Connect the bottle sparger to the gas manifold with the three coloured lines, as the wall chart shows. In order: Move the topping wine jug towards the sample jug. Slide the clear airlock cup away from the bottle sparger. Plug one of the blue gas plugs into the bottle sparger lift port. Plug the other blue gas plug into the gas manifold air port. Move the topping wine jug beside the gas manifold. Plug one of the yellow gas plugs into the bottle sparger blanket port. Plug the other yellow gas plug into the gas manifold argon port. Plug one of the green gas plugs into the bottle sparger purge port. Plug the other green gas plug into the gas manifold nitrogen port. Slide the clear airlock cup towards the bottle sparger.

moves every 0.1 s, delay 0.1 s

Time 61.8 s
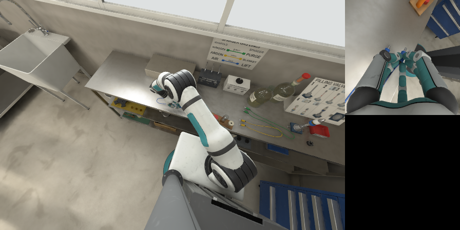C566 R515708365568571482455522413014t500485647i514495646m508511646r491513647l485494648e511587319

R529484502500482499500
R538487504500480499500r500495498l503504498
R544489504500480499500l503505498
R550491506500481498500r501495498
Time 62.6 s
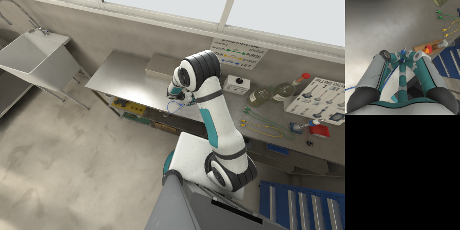C566 R548699371570569521507523403013t500485647i514495646m508511646r491513647l485494647e525565316

R556499509501483499500r500494497
R556501509501484499500l503506498
R556502510501484499500
R556503511501483499500l503506498
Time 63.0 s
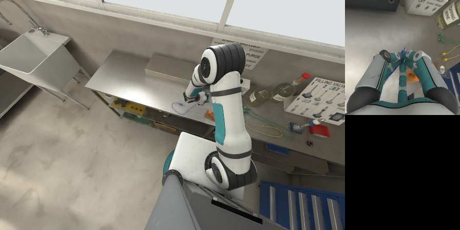C566 R572699377563568538531523408013t500485647i514495646m508511646r492513647l486495647e541561319

R556504512501483499500r500493497
R556505513501482499500
R555506514502481499500
R553507516502481499500l503507497
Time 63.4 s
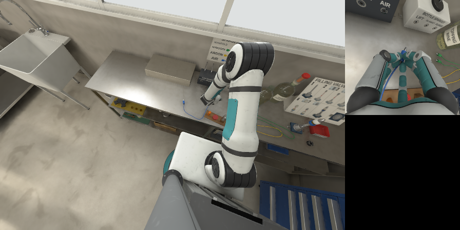C566 R595701383552567553553523418013t500485647i514495646m508511646r492513647l486495647e561562321

R550509518502480499500r499493497
R545510518502480499500
R538510518502481499500r499492498
R528510518502483500500l503507498
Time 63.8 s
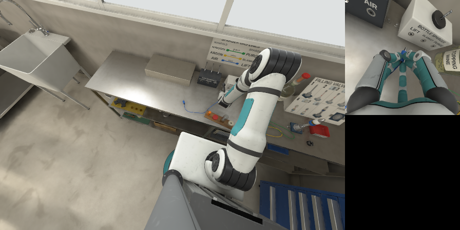C566 R614706391536565567574524437013t500485647i514495646m508511646r492513646l486495646e582567321

R520510517501486500500
R510506510r499492497
R503502503r499492497l503508497
R500499500501499500500
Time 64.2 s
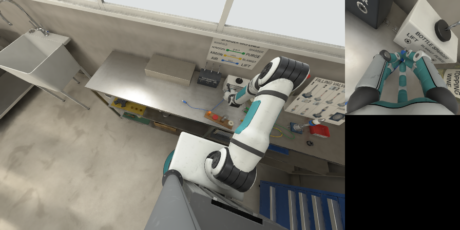C566 R623710398523564573585524452013t500485647i514495646m508511646r492512647l486495647e593574320

R500498500
Rr498491496
hold
R500499499
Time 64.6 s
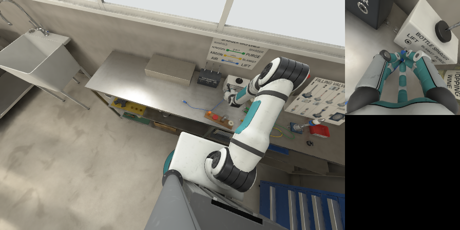C566 R623710398522564574585524453013t500485647i514495646m508511646r492512647l486495647e593574320

hold
hold
R501499503500501500500l504509497
R501500507500502499500
R502500509500503499500
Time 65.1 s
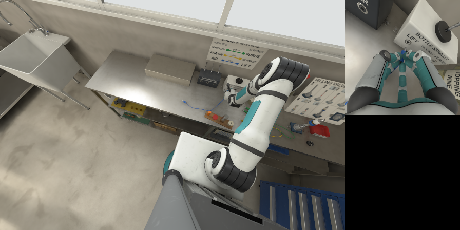C566 R623710399523564574585524453013t500485647i514495646m508511646r492513647l486495647e593574321

R502501508r498490496
R501500506500501500500
R501499504
R501498503
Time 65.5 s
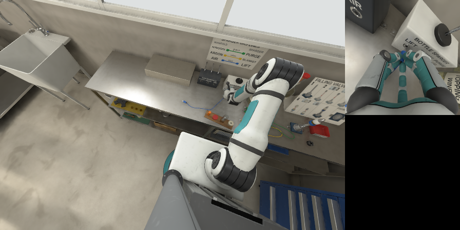C566 R624711403525564573584524450013t500485647i514495646m508511646r491513647l486495647e592576322

R502499502l504509496
R502499502r498489496
hold
R501498500
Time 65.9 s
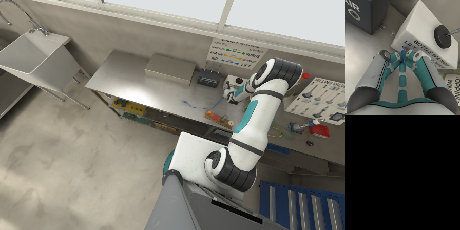C566 R624711404525564573583523450013t500485647i514495646m508511646r491513647l486495647e592577322

Rr499489496l505509496
R500499500
R500499500
hold
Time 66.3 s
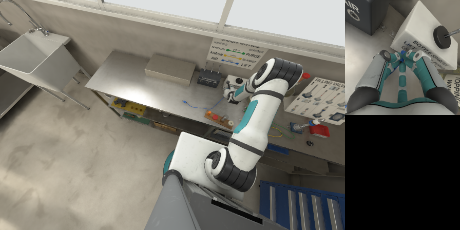C566 R624710405525564573583523450013t500485647i514495646m508511646r491512647l486495647e592577322

R501497502
R502496505
R502496507r499488496
R502496507l506509496
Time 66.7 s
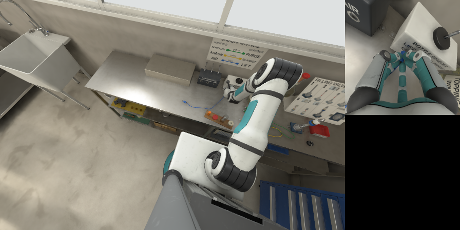C566 R624710406525564573583523450013t500485647i514495646m508511646r491512647l485495647e591576323

R503496508
R504495509r500488495
R504495510r501488494l508509495
R504495510r502487494l509509494
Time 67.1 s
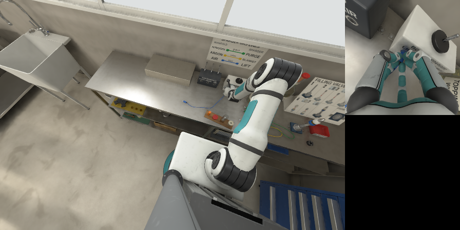C566 R625709408525565572583523450014t500485647i514495646m508511646r489513648l484496648e591576323

R504495510l510509494
R504494510r504486493l512508493
R503495510r506486492
Rr507485492l515507492
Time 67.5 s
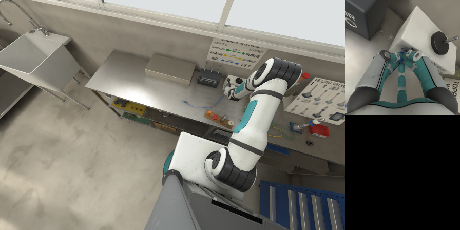C566 R625709409525566571583523450016t500485647i514495646m508511646r487514648l481497648e591576323

Rr508484491
R504496509r509484491l516506492
Rr509483490l517506491
R505496509r510483490l518505491
Rl518505490
Rr510482489l519505490
Rr511482489
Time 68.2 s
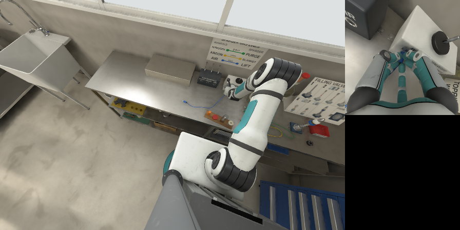C566 R625709409525566571583523450015t500485647i514495646m508511646r489514648l483496648e591577323

Rl520506490
R504495510r511482489
R502497504l520506489
R500500499r511482488l520506489
R499500497l519506489
R499498497t500498500i502500500m501502500r506484489l515507490
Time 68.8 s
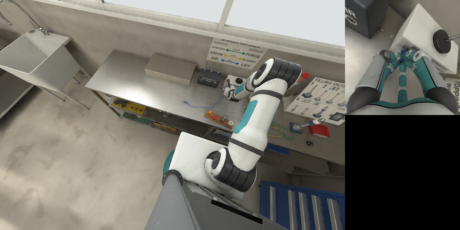C566 R625710407525565572583523450012t500485647i514495646m508511646r494512646l488494647e591577323

R500496498t500495500i505499500m502505500r501488491l509506491
R500495500t500492500i508497500m504507500r497493493l502505493
R500494500t500492500i508497500m504507500r495496493l499505493
R500494500t500495500r494497495l498505495
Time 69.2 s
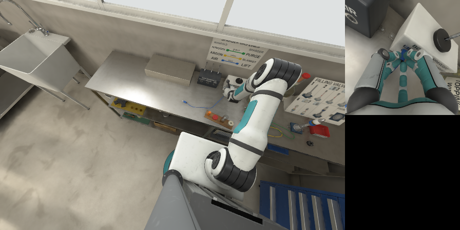C566 R625710406525564572583523450017t500481647i517495646m511515646r495511644l489493644e591577322

R500495499r495497496l496504497
R500497498r495505504l491498505
R499496496r496508506l491497506
R499495495r498508506l492496506
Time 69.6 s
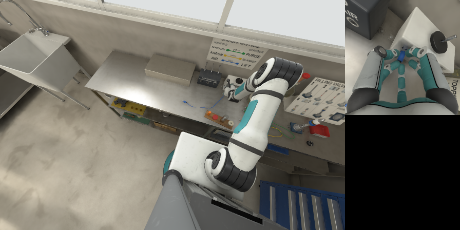C566 R625708407525564573584523450027t500476647i523492646m514519647r488511641l485496641e591576322

hold
hold
R500499499
hold
R499497498
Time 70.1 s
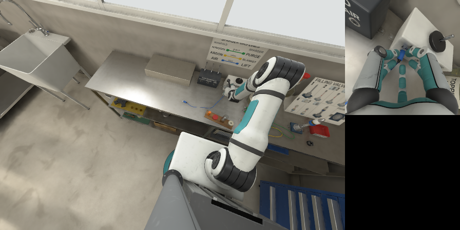C566 R624707406525564573583523450031t500476647i523492646m514519647r486518646l477493646e591574322

R495488494499494500500
R489479489499487500500
R479476485499480500500
R468479482499477501500
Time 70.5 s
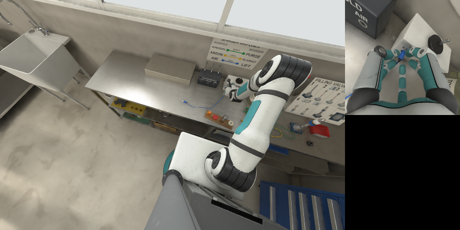C566 R622703404519564574588523458031t500476647i523492646m514519647r486518646l477492646e591570319

R460484481499476501500
R455489480498477501500
R453493481498478500500
R452496482499480500500
